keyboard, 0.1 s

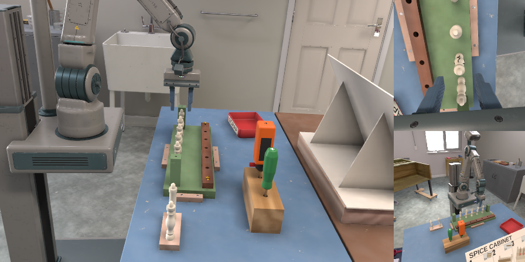R -29 409 1108, 0 100 0, -100 0 0, 44. Base. Camera 563, 2 41 91, 100 -5 0

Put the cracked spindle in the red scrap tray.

> d1 f10
